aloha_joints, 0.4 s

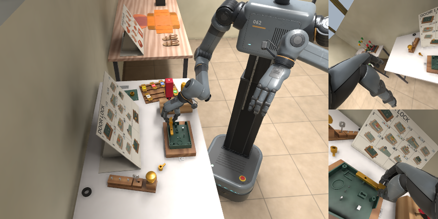R joints -7 23 -21 108 -18 -86 83, 471 -322 93, 3 0 -100, 54 -84 2, 13, tips 17 32 123, 25 61 125, 6 61 124, -14 43 56. L joints 59 56 -46 133 54 -93 69, 515 65 423, 0 0 -100, -99 16 0, 96, tips 17 13 122, 29 -106 123, 6 -107 125, -18 -107 121. Torso joints 850. Base. Camera 1261 83 1005, -63 -36 -69, -48 87 -1
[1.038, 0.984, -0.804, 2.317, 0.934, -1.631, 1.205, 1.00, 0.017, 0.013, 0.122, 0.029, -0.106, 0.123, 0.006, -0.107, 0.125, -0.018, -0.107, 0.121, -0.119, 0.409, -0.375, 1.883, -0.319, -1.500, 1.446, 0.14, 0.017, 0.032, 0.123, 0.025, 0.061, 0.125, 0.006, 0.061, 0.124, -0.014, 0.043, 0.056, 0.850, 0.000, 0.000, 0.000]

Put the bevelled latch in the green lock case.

[1.038, 0.985, -0.804, 2.317, 0.934, -1.630, 1.204, 1.00, 0.017, 0.013, 0.122, 0.029, -0.106, 0.123, 0.006, -0.107, 0.125, -0.018, -0.107, 0.121, -0.139, 0.416, -0.381, 1.876, -0.339, -1.462, 1.461, 0.00, 0.019, 0.045, 0.119, 0.024, 0.054, 0.122, 0.006, 0.056, 0.122, -0.013, 0.043, 0.056, 0.850, 0.000, 0.000, 0.000]
